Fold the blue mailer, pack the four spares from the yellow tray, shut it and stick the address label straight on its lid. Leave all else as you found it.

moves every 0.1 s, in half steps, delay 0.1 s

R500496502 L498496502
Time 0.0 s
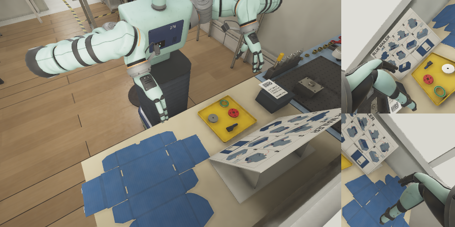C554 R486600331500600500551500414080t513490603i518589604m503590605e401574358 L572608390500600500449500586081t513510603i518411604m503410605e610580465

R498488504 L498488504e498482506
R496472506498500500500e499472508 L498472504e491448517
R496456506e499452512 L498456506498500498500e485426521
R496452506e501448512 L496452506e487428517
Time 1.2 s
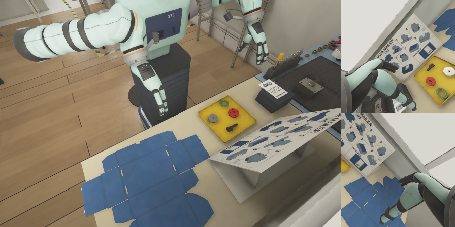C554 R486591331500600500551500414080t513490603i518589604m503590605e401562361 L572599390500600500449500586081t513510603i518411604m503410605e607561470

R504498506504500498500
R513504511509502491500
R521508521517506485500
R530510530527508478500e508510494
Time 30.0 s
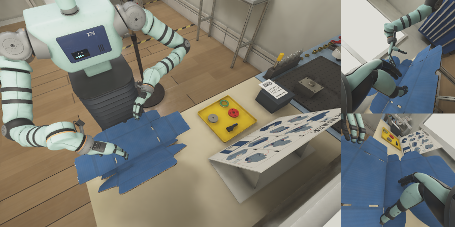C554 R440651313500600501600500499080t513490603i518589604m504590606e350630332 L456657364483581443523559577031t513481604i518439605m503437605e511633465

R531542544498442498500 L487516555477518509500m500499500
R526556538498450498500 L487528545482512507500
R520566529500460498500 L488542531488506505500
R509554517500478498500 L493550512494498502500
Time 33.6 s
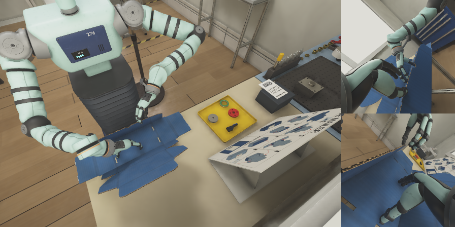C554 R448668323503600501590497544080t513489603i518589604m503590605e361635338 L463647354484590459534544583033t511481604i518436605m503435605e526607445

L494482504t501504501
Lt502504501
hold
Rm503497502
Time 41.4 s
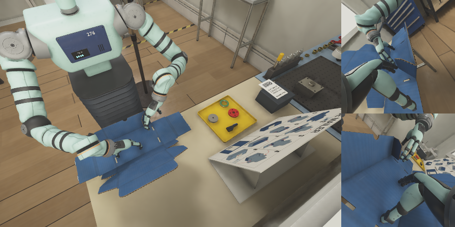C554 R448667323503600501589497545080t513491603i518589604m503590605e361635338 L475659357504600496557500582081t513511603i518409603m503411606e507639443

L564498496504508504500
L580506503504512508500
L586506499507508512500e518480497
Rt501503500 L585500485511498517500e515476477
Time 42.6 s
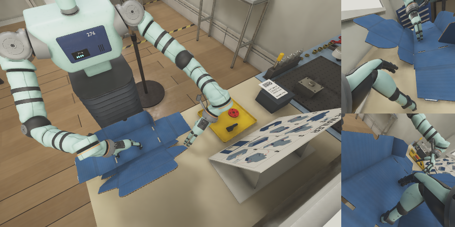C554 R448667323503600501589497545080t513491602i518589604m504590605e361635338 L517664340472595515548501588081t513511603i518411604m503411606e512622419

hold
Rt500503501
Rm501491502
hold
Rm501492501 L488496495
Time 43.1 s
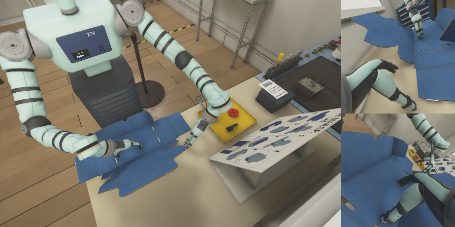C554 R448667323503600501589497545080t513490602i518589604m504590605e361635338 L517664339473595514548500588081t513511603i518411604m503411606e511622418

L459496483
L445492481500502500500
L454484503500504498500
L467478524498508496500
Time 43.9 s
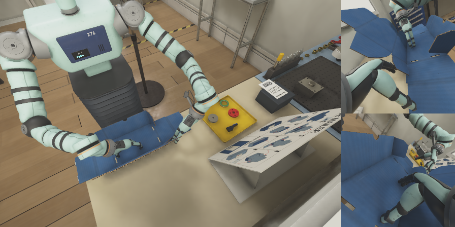C554 R448667323503600501589497545080t513490603i518589604m503589605e361635338 L504659343479597513555500583081t513511603i517411604m503411606e512626425

L457492517494516492500
L457496511494510492500
L454500503496504492500
L454502497496502496500
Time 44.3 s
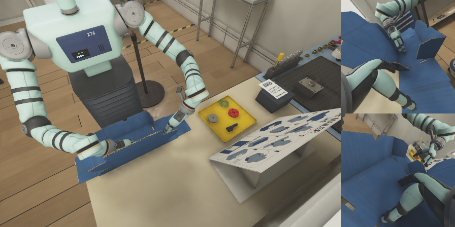C554 R448667323503600501589497545080t513490603i518589604m503589605e361635338 L495658347487599510564500577081t513511603i517411604m503411606e512628429

L457506489e481518489
Rm502493502 L463510480500500500500m501499499e479516479
L468510474m501498499e480508471
L476510467m501498499e480504467
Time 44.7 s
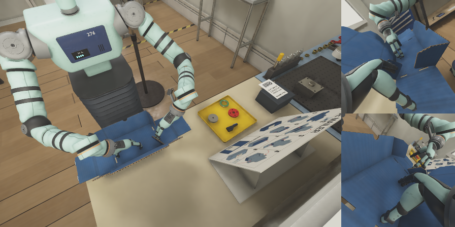C554 R448667323503600501589497545080t513491603i518589604m503589605e361635338 L486659344489599509565500576081t513511603i518411604m503412606e509631427

L484514463m501497499
Rt501503500 L488514469
L491506483
Rm502492502 L492496500
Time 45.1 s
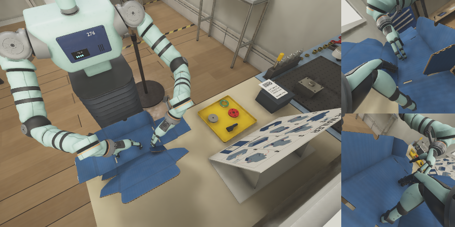C554 R448667323503600501589497545080t513491603i518589604m503590605e361635338 L482663337489599509565500576081t513510603i518411604m504411605e505632421

L493482520
L496474534m499498500
R496512502 L500474538m499499501
L502474536
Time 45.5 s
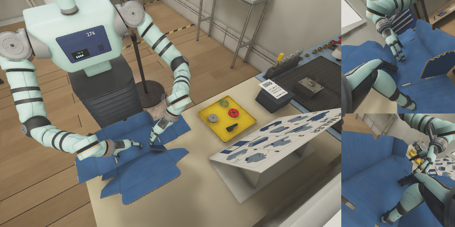C554 R448667323503600501589497545080t513491602i518589604m504590605e361635338 L481660341489599509565500576081t513510603i518411604m504409605e507632424

Rm501492502 L504474536
L504478532m500501500
L501488518
Lm500501500
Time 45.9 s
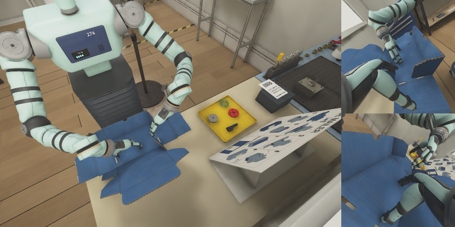C554 R448667323503600501589497545080t513491602i518589604m503590605e361635338 L482655348489599508565500576081t513511603i518411604m503409605e511630430

Rm502491502 Lm500501500
hold
hold
hold
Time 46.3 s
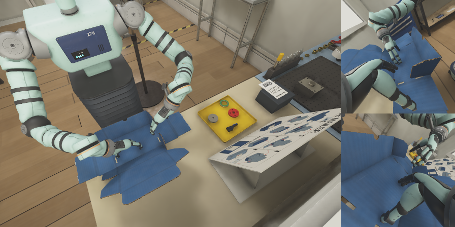C554 R448667323503600501589497545080t513491602i518589604m503590605e361635338 L482654349489599509565500576081t513511603i518411604m503410605e511630431

L484484505496476492500e499508514
L467468510493450486500e499510524
Rm501491502 L459464515493442484500e499506516
L455468513493442486500e496506498
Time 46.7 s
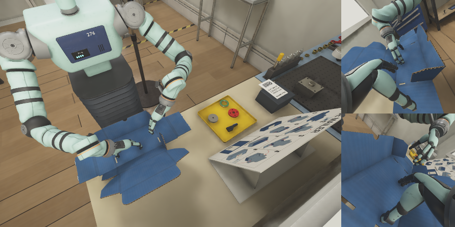C554 R448667323503600501589497545080t513491602i518589604m504590605e361635338 L479651350493600505549499587081t513511603i518411604m503410605e511631433

L447480511498442492500e487510479
L438492510502440496500e476514461
L435496510502438498500e463516448
L435502512502440502500e452520445
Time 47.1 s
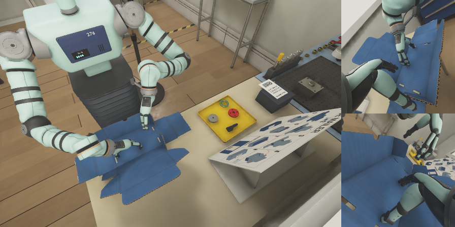C554 R448667323503600501589497545080t513491602i518589604m503590605e361635338 L467647352500600501506499600081t513511603i518411604m503410605e508633430

L441520512502448502500e445530457
L452544509504458500500e445536479
L472570504502476500500e468528508
L492586500500492500500e498516528
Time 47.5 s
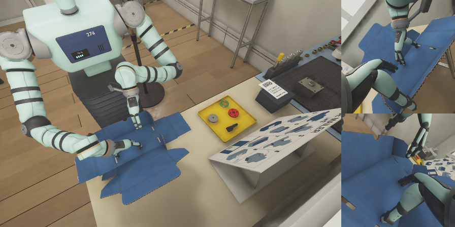C554 R448667323503600501589497545080t513491602i518589604m503590605e361635338 L455652355499600503467497594081t513511603i518411604m503410605e497640421

L507560490e511502517
L513526479
L515512477
L515518479t500497501
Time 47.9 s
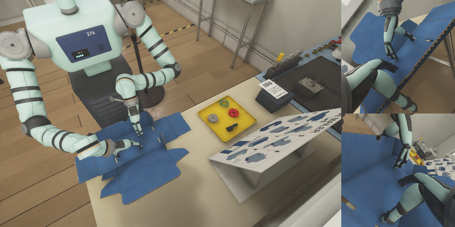C554 R448667323503600501589497545080t512491602i518589604m503590605e361635338 L454664353499600503463497593081t513513602i518411604m503410605e497641424

Rm503491501 L511532485
Rt503502500 L505530492t500497501
L502518500
Rm501492501 Lm500498501
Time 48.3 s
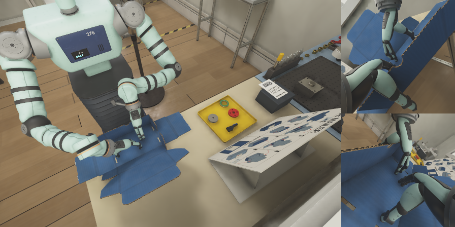C554 R448667323503600501589497545080t514491602i518589604m504589605e361635338 L456667350500600502463498593081t513511603i518411604m503412604e498641424

Rt501502501 Lt500499500
Rm501492502 Lm500498502
R496510498
R476494494500508502500m501493502
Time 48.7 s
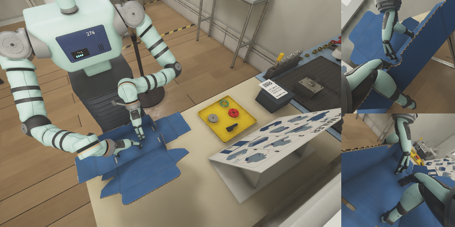C554 R448667323503600501589497545080t513491602i518589604m504589605e362635338 L456667350501600500463500593081t513509603i518411604m504411604e498641424

R451474489500516504500 Lt499500499
R431466484500522504500t500499501m500498500 L500514500m499497502
R417474481500526502500t499497501m499505499e418502503
R411482484500528502500t499497500m499507499e413506511 Lt500498500m500496501
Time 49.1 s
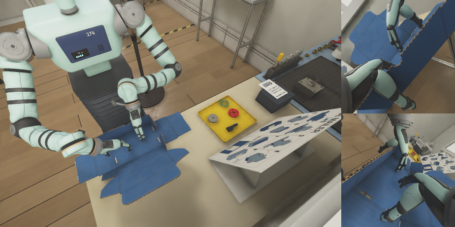C554 R436663321502600500594498533080t514492603i518589604m505583607e351635336 L456667350501600499463501593081t512509602i518411604m503412605e498641424

R409486488498528502500e411500514 Lt501497501m500496501
R410492496496524502500e407500522 Lt501496501m500496501
R410498506494520502500m500501499e408500534 Lm500496501
R411502514492518500500e409500544 Lm500495501
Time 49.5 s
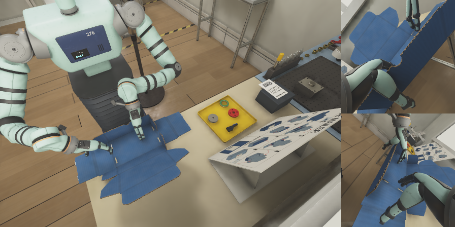C554 R416661319501600497599499514080t513490603i518589604m504589606e331636340 L456667350501600499463501593081t513506603i518411604m503411605e498641425

R409502520490516501500e409498552 Lt501500500
R409504522490514501500e412494560 Lm501495501
R411504522490514501500e416490565
R431502542494510502500e430490564 Lm501494500
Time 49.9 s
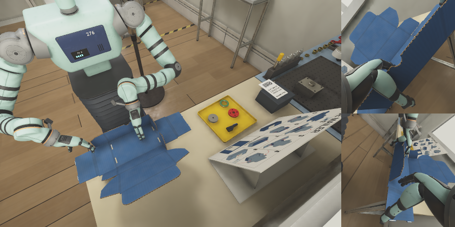C554 R396661324501599489600499502080t513490603i518589604m504589605e311636352 L456667350501600499463501593081t514505603i518411604m503411606e498641425

R454502569e446494561
R477500556
Lt500501500
Lt500500501
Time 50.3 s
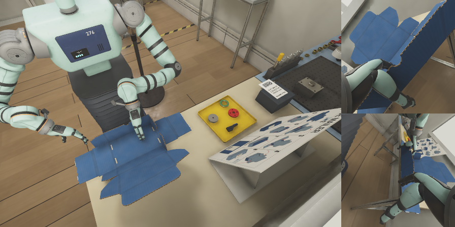C554 R387662335500599487600500499080t513490603i518589604m504589605e300635365 L456667350501600499463501593081t514505603i518411604m503408605e498641425

Lm501498501
Lt500499500m501499501
Lt500500499
hold
R502500498 Lm500500501
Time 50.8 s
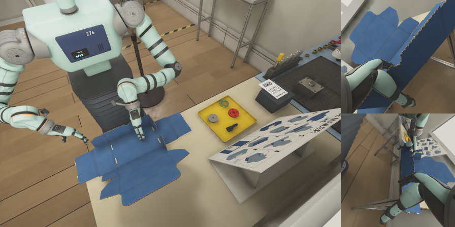C554 R387662334500599488600500499080t513490603i518589604m504589605e299634365 L456667350501600499463501593081t514505604i518411604m504408605e498641425

hold
Lm500501501
hold
Lm501501502
Lm501502502
hold
R510500503 Lt499500500
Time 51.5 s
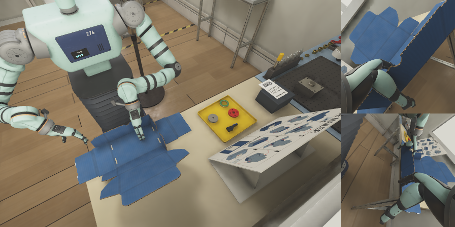C554 R387662334500599488600500499080t513490603i518589604m504589605e299634365 L456667350501600499463501593081t514506603i518411604m503408605e498641425

R539500516500502500500 Lm501503502
R559500518
R550498495502500500500
R534496474504500500500e536508470 Lm500504502
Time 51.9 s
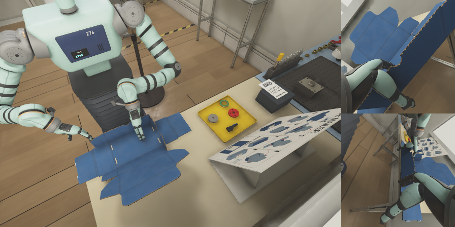C554 R394663337500599488600500498080t513490603i518589604m504589605e305638362 L456667350501600499463501593081t513506603i518411604m504409605e498641425

R528496466506500500500e532504470 Lm500504502
R530496466508500500500e532500468
R532498468510500499500m499501500e534500468
R534500472512500499500e536500470 Lt500503501m500504502
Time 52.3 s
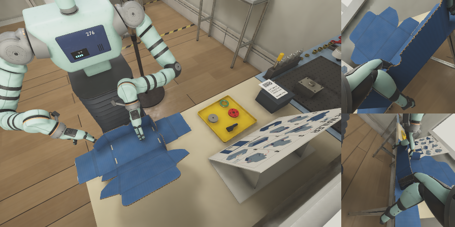C554 R401662330500600492600500499080t513490603i518589604m505589605e313638354 L456667350501600499463501593081t513506603i518411604m503409605e498641424

R539500480512500499500e540502473 Lt500504500m500505502
R543502487510500499500m499501500
R544504495510502499500m499502500 Lt500502500
R542504505508502500500
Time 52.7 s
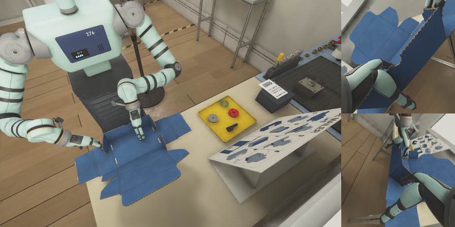C554 R410663326500600501600500499080t513490603i518589604m504589605e322639348 L456667350501600499463501593081t513510603i518411604m503410605e498641424

R541504513504500500500m500501500
R537504522
R532502530i500502499m500499500 Lm501505503
R524500537
